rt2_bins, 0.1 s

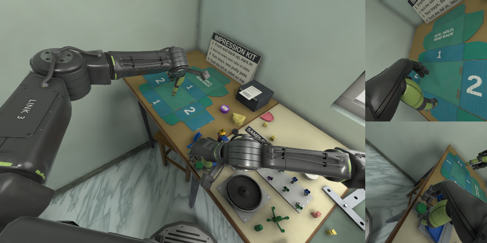R 350 -3 38, 0 1 -100, 63 78 0, 32, tips 15 23 125, 24 70 125, 6 70 126, -10 40 65, -22 39 59. L 659 140 105, 3 25 -97, -100 5 -2, 63, tips 15 -8 125, 24 -86 126, 7 -86 125, -10 -40 66, -22 -40 59. Base. Camera 100 13 561, 63 11 -77, 17 -98 0

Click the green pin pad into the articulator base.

0 128 128 128 128 128 128 170 128 128 128 128 128 128 128 128 128 128 128 128 128 128 129 128 128 128 128 128 128 87 128 128 128 128 128 128 128 128 128 128 128 128 128 128 128 128 128 128
